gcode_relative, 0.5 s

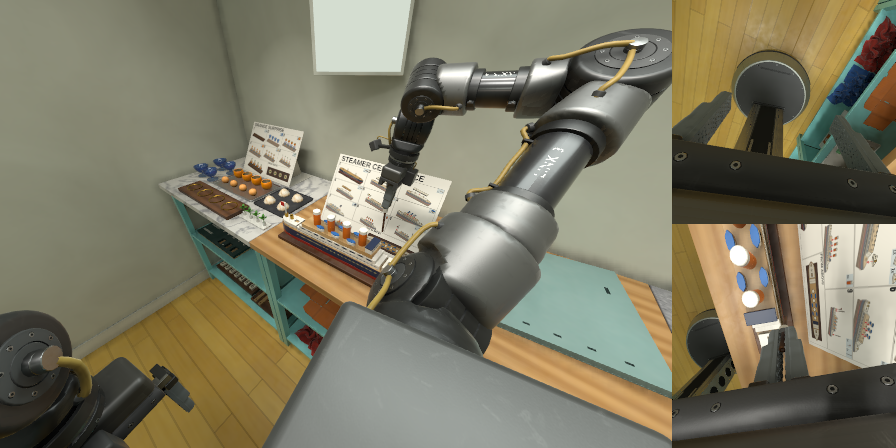R 209 -622 240, 15 -2 -99, -11 -99 0, 5. L 316 -20 189, 0 0 -100, 0 -100 0, 110. Base. Head -63 35. Camera 90 -79 552, 37 -73 -58, -89 -45 0

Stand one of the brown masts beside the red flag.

T1 G91 G1 X116.3 Y-3.2 Z23.6 A0.0 B0.3 C-0.8 S0.0
